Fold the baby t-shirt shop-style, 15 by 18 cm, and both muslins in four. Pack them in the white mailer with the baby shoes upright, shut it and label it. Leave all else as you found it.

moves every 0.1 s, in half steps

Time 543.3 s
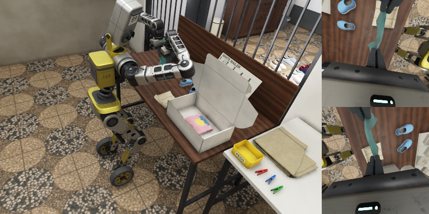C540 R526692593501598519586489549002e545654516 L514692615516598491413510451003e459645676

B495500475
B493500469
B491500462
B490501456
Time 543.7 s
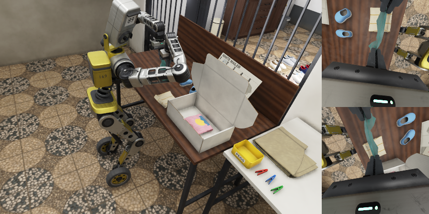C540 R525692582503598519591489540002e537654504 L515692606515598490409510460003e466645672

L500502500 B489501451
R501502498 B488501446
B487500440
B487501436
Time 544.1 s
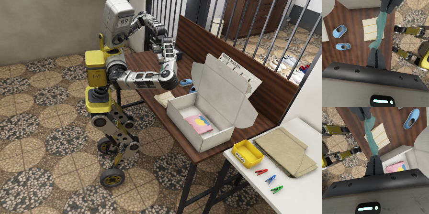C540 R522692564506598518597489524002e521654486 L516692589513598487403510477003e478645664

B486501432
B484501428
B483501425
B483501422
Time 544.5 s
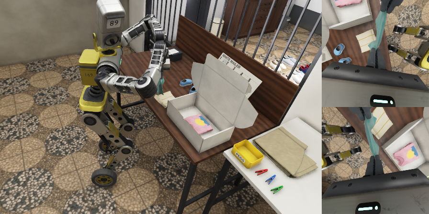C540 R512692543510598516599489502002e495654467 L512692568510598485401510499003e492645650

B483501420
L500502500 B482501418
B482502417
B482502417
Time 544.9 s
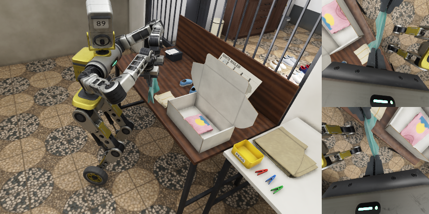C540 R497692521514598513597489477002e461654453 L503692546506598483403510524003e503645630

B482502417
B482501417
B482501417
B482501419
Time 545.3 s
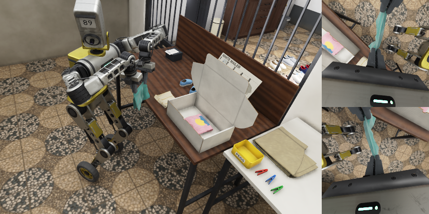C540 R476692505517598509588489453002e424654448 L488692527501598482412510547003e510645608

B483501421
B483501424
B484501427
B485501430
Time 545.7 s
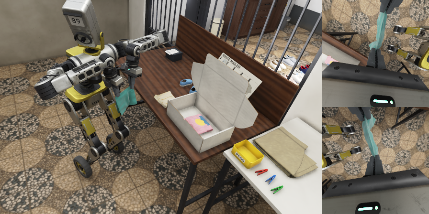C540 R453692495519598505575489434002e389654451 L470692514497598482426510566003e510645587

B486501434
B486501438
B487501443
L503502503 B489501448
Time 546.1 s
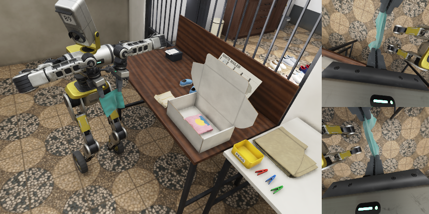C540 R434692491519598502561489422002e362654460 L454692506494598483439510579003e507645570

B490500454
B491500460
B493500466
R500500500 B494500472
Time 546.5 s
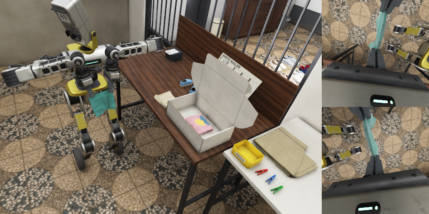C540 R422692490519598499551489415002e346654468 L444692503492598483449510585003e503645560

L503502500500500500500 B495500478
R500500500 B497500484
L503502503 B498500491
B501500497
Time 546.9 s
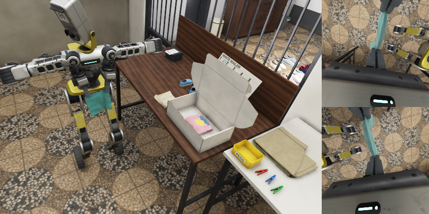C540 R418692490519598499548489413002e340654472 L440692502491598483452510587003e502645556

B509500500
B520500501
R501502496 B532500501
B542500500
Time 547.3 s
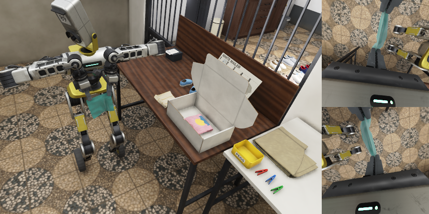C540 R423692481519598499548489413002e344654465 L445692494491598483452511587003e506645549

B551500500
B558500500
B562500501
B564500501
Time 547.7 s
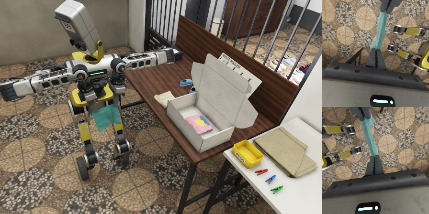C540 R436692458519598499548489413002e356654444 L458692471491598483452510587003e518645528

B564500501
B562500500
B558500500
B552500500
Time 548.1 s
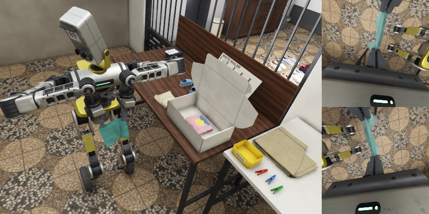C540 R449692435519598499548490413002e369654420 L471692447491598484452510587003e531645504

B544501501
B534501501
B523500500
B512499500
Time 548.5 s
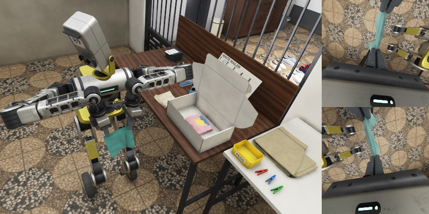C540 R456692423519598499548490413002e377654406 L478692436491598484452510587003e539645490

B503500502
B500500507
B502500513
B505500520
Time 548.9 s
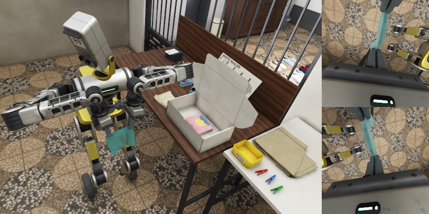C540 R459692423519598499551489414002e380654404 L480692437492598483449510586003e540645491

B507500527
B508500534
R500500500 B509500540
B511501545
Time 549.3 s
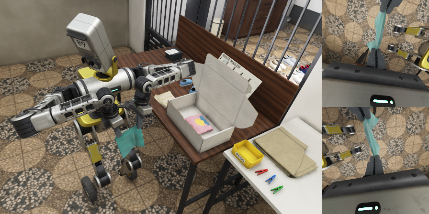C540 R470692424519598501560489421002e393654397 L490692439493598482440510580003e543645500

B512501551
B513501556
R500500500 L502502501 B513501561
B514501566
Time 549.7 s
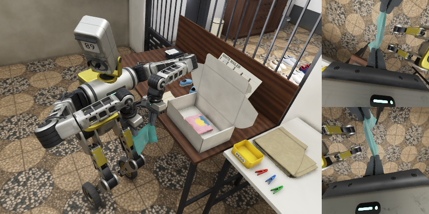C540 R489692428519598505573490432002e416654387 L506692446497598481427510568003e547645514

L503502503 B515501570
B516501573
R500500500 L502500501500498500500 B517501576
B518501579
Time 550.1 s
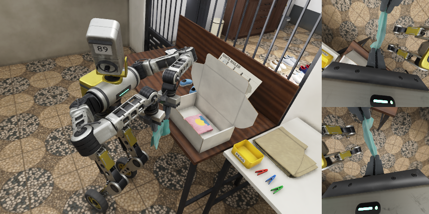C540 R511692437517598509586490451002e449654381 L523692459501598481413510549003e548645534

B518501581
B518501582
B518501583
B519502583
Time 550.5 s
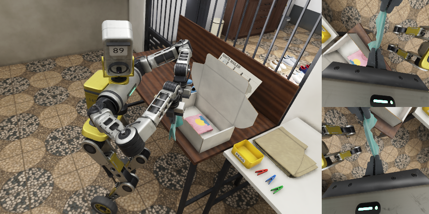C540 R530692451515598512595490471002e486654384 L537692475505598482405510529003e544645557

B519502583
B518501583
B518501581
B518501579
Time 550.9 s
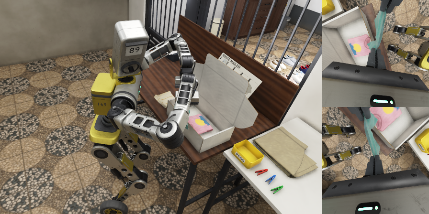C540 R549692474511598516599490498002e521654395 L549692499510598484401510501003e534645577

B517501577
B516501574
B515501571
L500500500 B515501567
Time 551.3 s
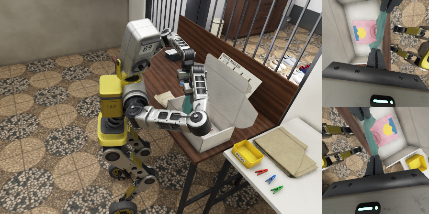C540 R559692495507598518597490521002e550654413 L553692520513598487403510479003e521645593

B514501562
B513501557
B512501552
B510501547
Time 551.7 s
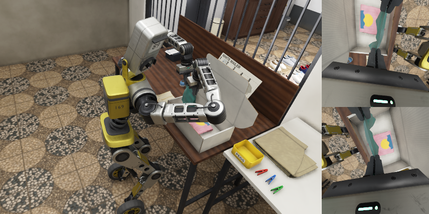C540 R563692511504598518593490535002e569654431 L553692535515598489407510464003e508645603

B509500542
B508500535
B507500529
B505500522
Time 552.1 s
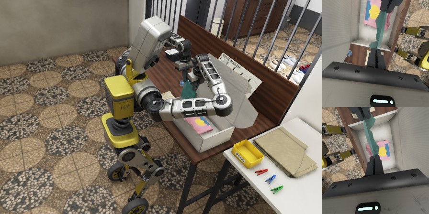C540 R564692524502598519588490546002e579654444 L552692546516598491412510453003e500645608

R500500497 B503500515
L500500497 B502500509
hold
hold
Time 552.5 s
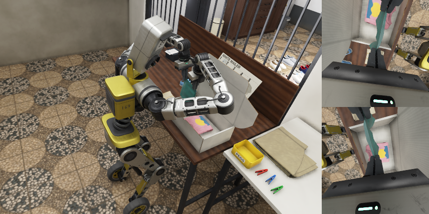C540 R564692526501598519587490548002e582654447 L552692548517598491413510451003e497645609

hold
L500500500500502500500
hold
hold
hold
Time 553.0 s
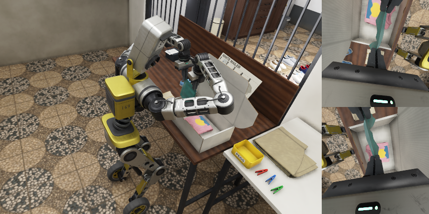C540 R564692526501598519587490548002e582654447 L552692548517598491413510452003e498645609

R504502498 L504502498
R525510490501498496500 L523510488503498497500
R548520478505498491500 L544520477505498491500
R557524470506498490500 L556524472506498490500
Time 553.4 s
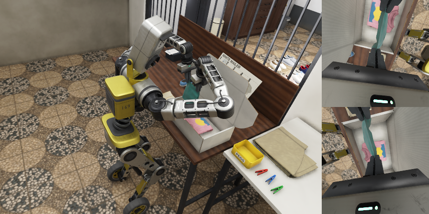C540 R571695522505598521586485549002e582657443 L558695545520598494414515452003e502646606

R559524472506498490500 L556522472506498490500
R558524473506498490500 L555522473505496488500
R558524473505498488500 L555524473505496488500
R558524473505498488500 L558524473506496490500e534500458
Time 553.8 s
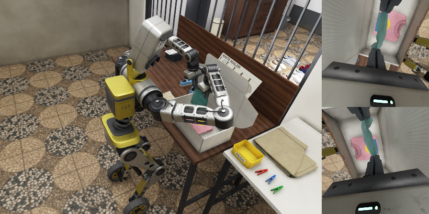C540 R584700517512596526583476550002e581663433 L570701539528596498416523450003e510647598

R556524475505498491500 L555524476506498490500
R546530484505498491500 L546528484505498488500
R535536496504500490500 L535536496505498491500
R531538501504500490500 L531538503505500491500
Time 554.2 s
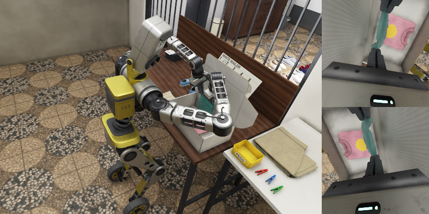C540 R593708514518594529581469549002e580668427 L580708536534594503419531451003e516649591

R531538501505500491500e496514489 L530538502505500491500
R530540499505500494500e497512492 L530540499505500491500
R527538499504500493500 L528538501504500493500
R514536499 L514536499
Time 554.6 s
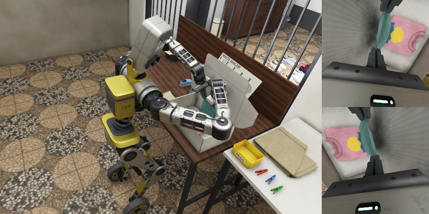C540 R599716514523592532579463549002e579671425 L586716536539592505420537452003e520653589

R500534497500500500500 L500534497499500502500
R493534496499500504500 L493534496497500503500
R493534496498500506500 L491534495497500503500
R485532490495500506500 L484530491498500506500e503510500
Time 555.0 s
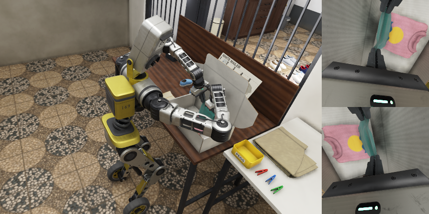C540 R598724513520593531580466549002e579674425 L584724535537593504420534451003e521657589

R476528485495500506500 L475528486496500507500e501504498
R470526482496502507500 L472526484496500507500
R470526482496502507500 L472526484495500509500
R472528484495500509500 L472528484495500509500
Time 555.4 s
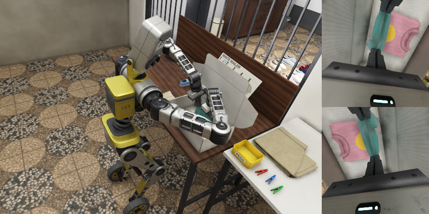C540 R591730509515595528582472549002e578676422 L578730531531595501418527450003e522659589

R472528484495500509500 L472528484495500509500
R472526484495500509500 L470528482495500509500
R473526482495498506500 L470526482496500507500
R470530482493498508500 L472528484496500507500
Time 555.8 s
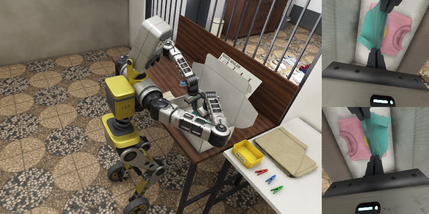C540 R585736506509597524583479551002e577678421 L572736528526597498416521450003e523662589

R472530484495500509500 L472530484495500509500
R475530483496500507500e497502495 L472530484493498508500
R473530482496500507500 L472530484493500508500
R472528484495500509500 L472530484496500507500
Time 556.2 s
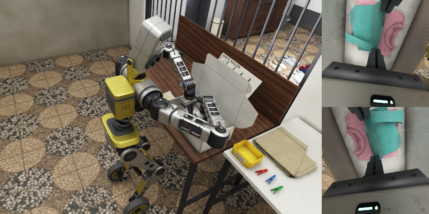C540 R579742502503598521585486551002e576679419 L566742524520598493415514449003e524666589

R472530484495500509500 L473530485496500507500
R478526486495500506500 L476526488495500509500e504510495
R481522489495500506500 L479522490495500509500e503508497
R482520490495500509500 L484520491495500509500e502516501
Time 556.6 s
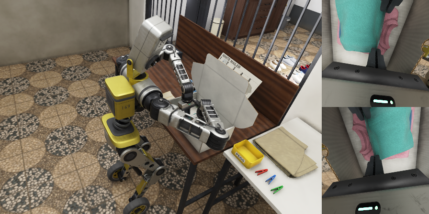C540 R574748499498599517585493552002e576681419 L561748521514599490415507448003e524669588

R485520490495500509500 L484518491496500507500
R492512493 L491510495
L497504497499500502500
hold
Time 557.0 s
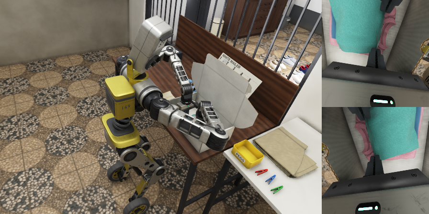C540 R573750498495599515585496552002e576682419 L559750520511599488414504448003e525672588

hold
hold
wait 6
R497498497497500503510 L496500499499500504510
R494498495496500507518 L493500496496500507517
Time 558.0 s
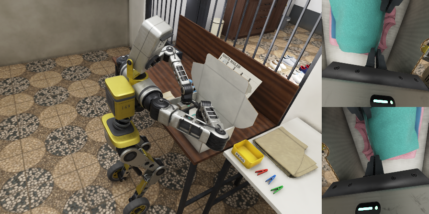C540 R573750498494599515586497552007e576682419 L559750520510599488414502448013e525672588

R493500496495500509500 L493500496495500509500
R491502495495500509500 L491500495495500509500
R488502495494500510500 L488502492494500510500
R485502493492500512500 L487504491492500512500
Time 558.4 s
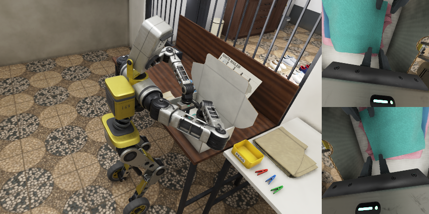C540 R571750497487599511585506552020e576682420 L557750519503599484415494448020e525674589

R484504491491500513500 L484504491491500513500
R484506491493500515500 L484504491491500513500
R487508491492500512500 L488508492492500512500
R490510494494500510500 L490512494494500510500
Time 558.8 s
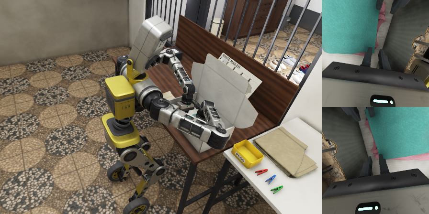C540 R567751495478597505584517551020e577683421 L554751517494597478416483449020e524678590

R491512495494500510500 L490512494495500509500
R491512495495500509500 L491510495495500509500
R494510495496500507500 L494510495496500507500
R498510499496500505500 L498510499498500506500
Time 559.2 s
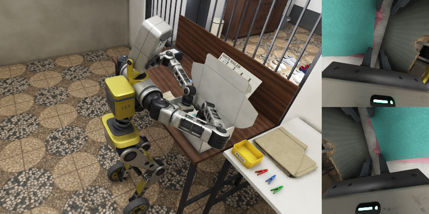C540 R566753494472596501583524550020e578684423 L552753516488596474417476450020e524682590

R500510500497500503500 L500512500497500503500
R500508500499500504503 L502510501499500502503
R504490501501500498503 L503494503501500498500
R509470502504500493500 L506474505504500493500
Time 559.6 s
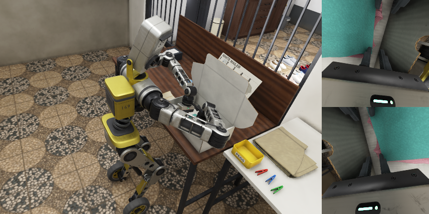C540 R566753494469595499582527550023e578684424 L552753516485595473418473450023e524682590

R506456502505500491500 L506458505505500491500
R506450505507500492517 L506450508505500491517e497454503
R515440510507500492500e498472493 L509440521505500491500
R521428516506500490526e498466499 L511426533505500488517
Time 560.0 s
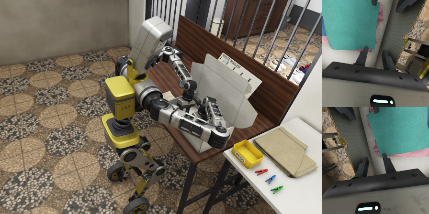C540 R568742495475597504584519551040e577680421 L554743518492597477416481449040e523673592

R523422520506500487500e500468503 L510420540506500487500e487466515
R523422520506500487516e502472504 L510422540508500488516e475456526
R523420520506500490500e502472507 L512422542506500490500e472446523
R523420520506500490517e502470507 L510420540506500490517e471444518
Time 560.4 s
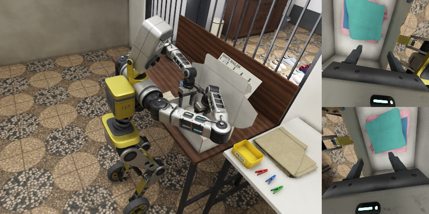C540 R573725499485598509585509551073e578673422 L556725527501598482415491448073e517662598

R523422520508500488500 L510422540508500488500
R521426518506500490500 L510426538508500488500
R514454512504500493500 L506454524
hold
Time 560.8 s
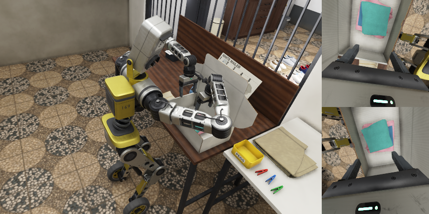C540 R577710503492599513586500552090e578668424 L558710535508599487415500448090e512654601

hold
hold
hold
hold
R478500531498500499496 L479500527498500499496
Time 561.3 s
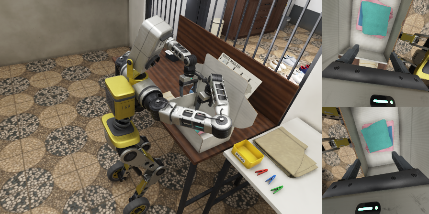C540 R577710503492599513586500552090e578668424 L558710535508599487415500448090e512654601

R455500561496500499492 L457500556497500497492
R443500578494500498500e529476589 L448500572495500496500
R445500576494500498496e522470593 L450500567496500499496
R446500572495500496500 L451500563496500499500
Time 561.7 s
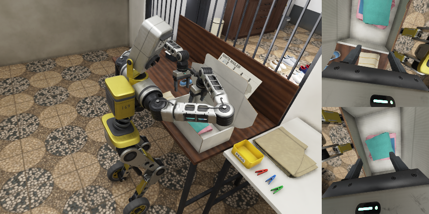C540 R568710516494599510586500552078e584663442 L549710546510598484415501448078e498656614

R446500572495500496496 L449500565496500499496e420512550
R446500575495500496500 L450500567497500497500e414510544
R446500575494500498496 L451500566497500497496
R444500573494500498500 L451500566
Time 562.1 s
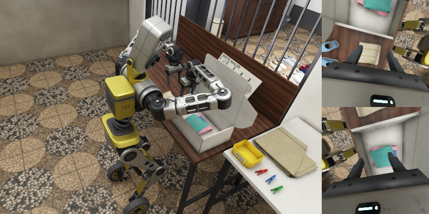C540 R556710532497600506586500552070e584658465 L538710561512597481415501448070e479660624

R446502572495500496500 L449502565496500499500
R447516565495500496500 L452516556494500498500
R446530556494500498500e471498586 L452532546494500498500
R446538554493500496500 L453538542493500496500
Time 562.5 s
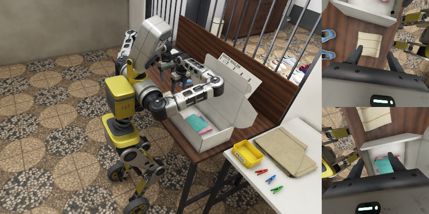C540 R543713546499600501586500552070e578657485 L527713574514596478415500448070e459667629

R446538554494500495500 L453538542493500496500
R446538554494500495500 L452538543493500496500
R451534550493500496500 L456534539493500496500
R470522532 L473522525
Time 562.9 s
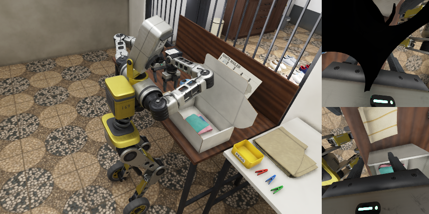C540 R530722559503600494586500551070e569660503 L515722584517594471415500448070e439675627

hold
R501500498 L501500498
L501498498500500500500
hold
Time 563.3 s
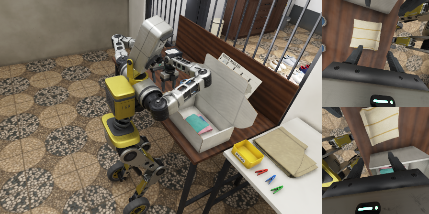C540 R529723561503600494586500551070e568660505 L514723585518594471414500448070e438676627

R500506500500500500488 L500506500500500500489
R496532499 L498532496498500499500
R490562499502498501488e499526510 L494562492498500499488
R489574501e498530511 L491574489498500499500
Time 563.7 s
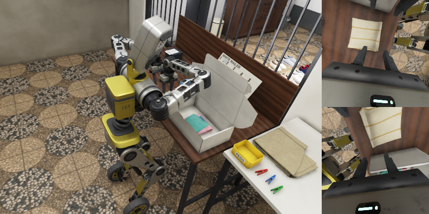C540 R528730561503600494585500552047e568663506 L514730584518594470415500448047e437677627

R489574501503500500489 L491574489497500497489
R489574501 L492576491
R489572501 L492572491498500499500
R493558502 L494556495
